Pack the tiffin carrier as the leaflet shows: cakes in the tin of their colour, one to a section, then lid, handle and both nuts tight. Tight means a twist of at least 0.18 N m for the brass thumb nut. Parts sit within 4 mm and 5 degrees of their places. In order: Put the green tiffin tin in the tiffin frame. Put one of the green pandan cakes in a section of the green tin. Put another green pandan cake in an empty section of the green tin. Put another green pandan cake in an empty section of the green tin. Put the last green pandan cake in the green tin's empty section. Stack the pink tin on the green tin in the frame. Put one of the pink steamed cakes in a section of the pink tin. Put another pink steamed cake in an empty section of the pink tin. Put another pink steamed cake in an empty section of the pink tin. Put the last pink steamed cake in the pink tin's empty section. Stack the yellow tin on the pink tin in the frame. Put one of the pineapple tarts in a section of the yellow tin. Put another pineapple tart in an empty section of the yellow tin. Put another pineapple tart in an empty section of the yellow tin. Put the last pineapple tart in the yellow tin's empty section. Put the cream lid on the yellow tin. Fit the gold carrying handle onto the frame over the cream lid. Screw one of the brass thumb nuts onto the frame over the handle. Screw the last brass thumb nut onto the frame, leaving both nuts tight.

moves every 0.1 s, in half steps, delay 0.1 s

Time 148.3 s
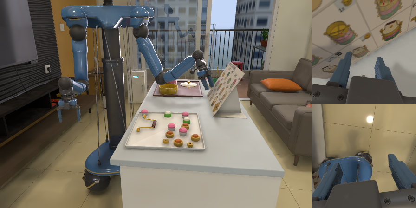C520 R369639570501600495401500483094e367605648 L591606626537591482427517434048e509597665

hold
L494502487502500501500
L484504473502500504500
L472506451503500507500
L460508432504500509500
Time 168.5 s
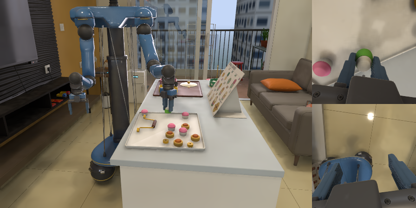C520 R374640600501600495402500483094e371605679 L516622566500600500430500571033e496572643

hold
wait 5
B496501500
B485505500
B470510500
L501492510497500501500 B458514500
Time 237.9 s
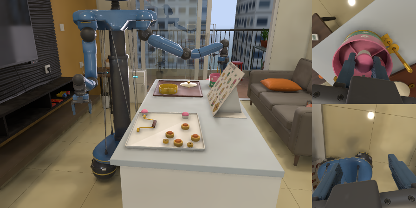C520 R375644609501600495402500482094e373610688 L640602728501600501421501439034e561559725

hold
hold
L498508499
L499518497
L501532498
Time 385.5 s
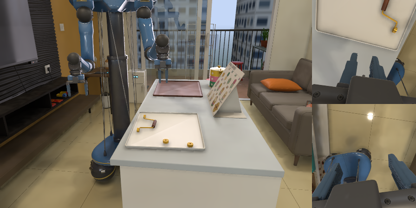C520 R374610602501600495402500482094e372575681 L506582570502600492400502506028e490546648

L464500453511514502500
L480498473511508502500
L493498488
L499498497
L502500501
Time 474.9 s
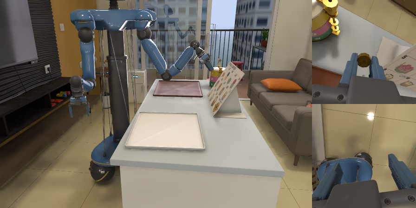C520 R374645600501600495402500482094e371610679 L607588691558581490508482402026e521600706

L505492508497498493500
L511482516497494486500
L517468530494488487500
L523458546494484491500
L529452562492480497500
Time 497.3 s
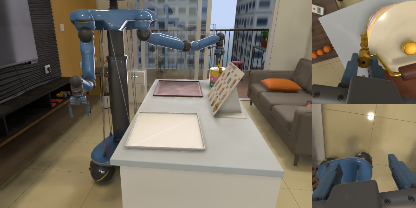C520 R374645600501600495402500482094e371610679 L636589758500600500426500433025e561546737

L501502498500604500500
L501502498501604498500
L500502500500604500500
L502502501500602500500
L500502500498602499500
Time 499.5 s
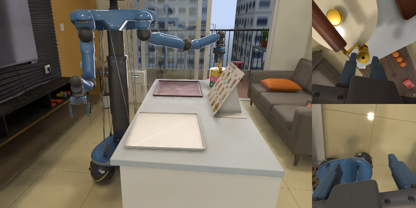C520 R374645600501600495402500482094e371610679 L637586759500600500428500569030e562544738

L500498500500400500500
L501500498500396500500
L500500500500396500500
L500500500500396500500
L500500500500396500500
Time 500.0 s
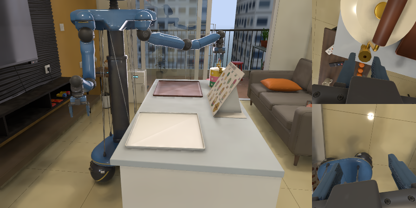C520 R374645600501600495402500482094e371610679 L637586759500600500402500479034e562544738

L500500500500398500500
L498500499499398502500
L498500499499398502500
L500498500500396500500
L500498500500396500500
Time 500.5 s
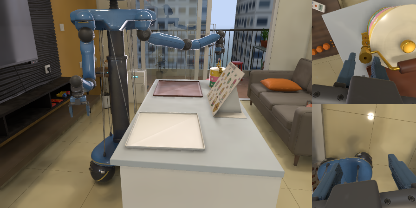C520 R374645600501600495402500482094e371610679 L637586759500600500463500407034e562544738

L500500500500398500500
L499500502500396500500
L500500500500396500500
L500498500499398502500
L500498500499398502500
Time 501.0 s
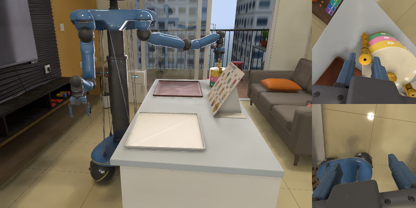C520 R374645600501600495402500482094e371610679 L637586759500600500556500417034e562544738

L499498502500396500500
L500500500500396500500
L500500500500396500500
L500500500500396500500
L498500499500398500500
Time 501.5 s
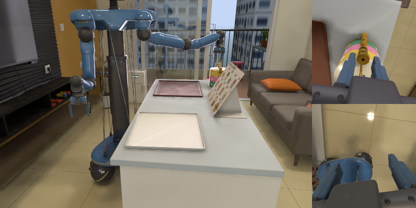C520 R374645600501600495402500482094e371610679 L637586759500600500600500501034e562544738

L500500500500398500500
L500500500500398500500
L500498500500396500500
L500498500500396500500
L500498500500396500500
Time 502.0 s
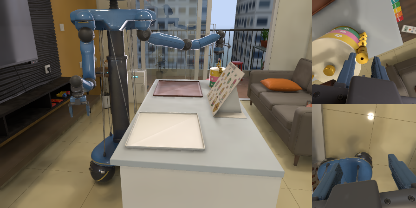C520 R374645600501600495402500482094e371610679 L637585759500600500555500584034e562544738

L500500500500404500500
L499506497500440500500
L499512494
L499516494
L499518497500500500466
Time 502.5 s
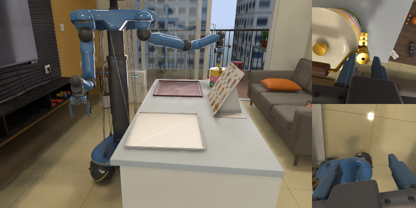C520 R374645600501600495402500482094e371610679 L637588758500600500511500599034e561546737

L500514500
hold
L500506500
L500502500500508500500
L500502500500544500500
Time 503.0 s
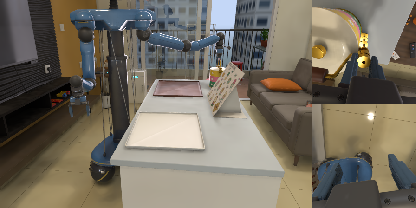C520 R374645600501600495402500482094e371610679 L637589758500600500513500599025e561546737

L500502500500584500500
L500502500500600500500
L500502500500604500500
L500502500501604498500
L500502500501606498500
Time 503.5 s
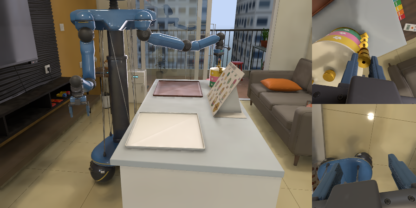C520 R374645600501600495402500482094e371610679 L637589758500600500585500553025e561547737

L500502500500606500500
L502502501500606500500
L502502501500604500500
L502502501500604500500
L502502501500604500500
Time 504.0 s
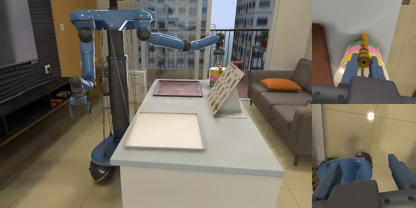C520 R374645600501600495402500482094e371610679 L636589758500600500591500458025e561546737

L502502501501604498500
L502502501499602497500
L502502501498602499500
L502502501500604500500
L502502501500604500500
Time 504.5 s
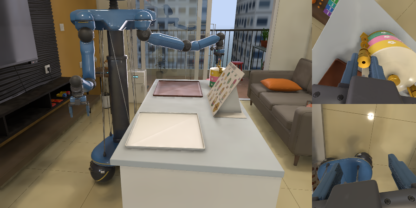C520 R374645600501600495402500482094e371610679 L636590758500600500515500401025e561546737

L502502501500604500500
L500502500500604500500
L501502498501604498500
L501502498498602499500
L502502501498604499500
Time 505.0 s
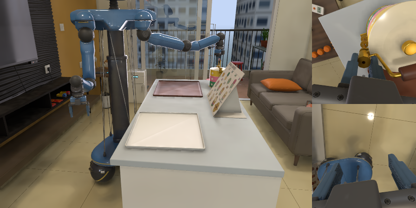C520 R374645600501600495402500482094e371610679 L637590758500600500427500432025e561546737

L502502501501604498500
L502502501501604498500
L501502498500604500500
L500504500500602500500
L500504500498604499500
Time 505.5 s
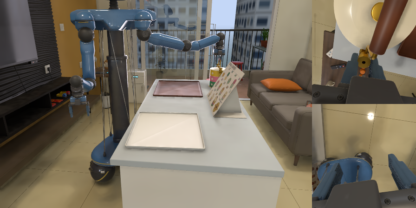C520 R374645600501600495402500482094e371610679 L637590758500600500403500524025e561546737

L500504500498604499500
L500504500500596500500
L500504500500560500500
hold
hold
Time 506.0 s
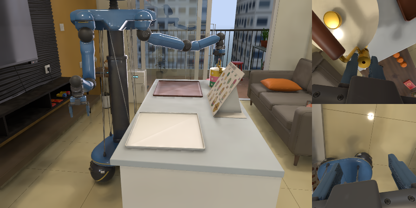C520 R374645600501600495402500482094e371610679 L637590758500600500438500578025e561546737

hold
L500502500500500500510
L500502500500500500505
hold
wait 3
L501490503
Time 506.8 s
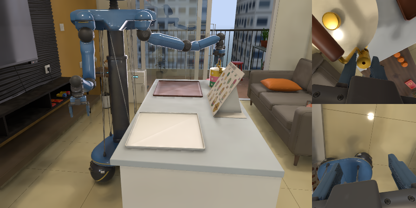C520 R374645600501600495402500482094e371610679 L637590758500600500438500579030e561546737

L501474506
L500472507500476500504
L500486504500434500500
L500498500500406500500
L501500498500398500500
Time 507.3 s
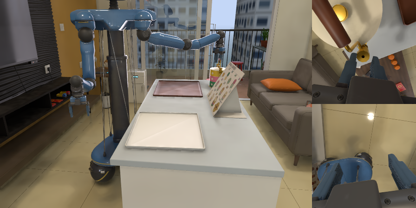C520 R374645600501600495402500482094e371610679 L637586759500600500416500555030e562544738

L500500500500396500500
L500498500500396500500
L498498499500396500500
L498500499500398500500
L500500500499398502500
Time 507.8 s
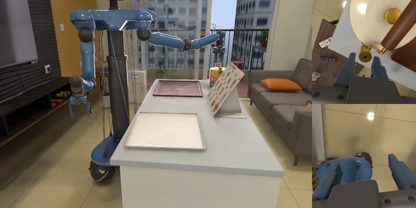C520 R374645600501600495402500482094e371610679 L637586759500600500408500461034e561545737

L500500500499396502500
L499498502500396500500
L499500502500396500500
L500500500500398500500
L500500500500398500500
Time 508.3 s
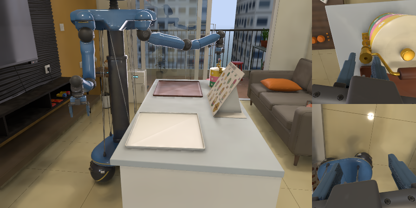C520 R374645600501600495402500482094e371610679 L637586759500600500482500402034e562544738

L500500500500396500500
L500500500500396500500
L500498500499398502500
L498498499499398502500
L500498500500396500500
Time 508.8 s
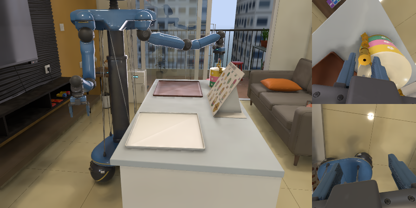C520 R374645600501600495402500482094e371610679 L637586759500600500571500430034e562544738

L500500500500396500500
L500500500500396500500
L500500500500396500500
L500500500500398500500
L500498500500398500500
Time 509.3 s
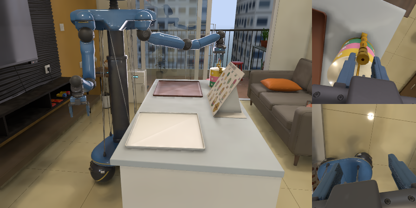C520 R374645600501600495402500482094e371610679 L637586759500600500598500521034e562544738

L499498502500396500500
L499500502500396500500
L500500500500396500500
L500500500500398500500
L499502497500422500500
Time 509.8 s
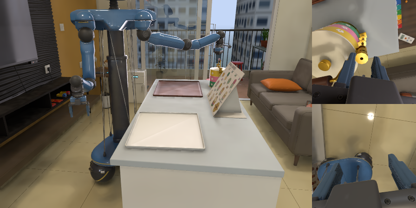C520 R374645600501600495402500482094e371610679 L637586759500600500537500593034e562544738

L499508494500462500500
L500514493
L499518494
L498516499500500500466
L500512500
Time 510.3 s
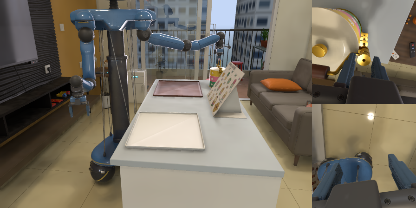C520 R374645600501600495402500482094e371610679 L637589758500600500511500599034e561547737

L500510500
hold
L501502498500524500500
L500500500500568500500
L500500500500598500500
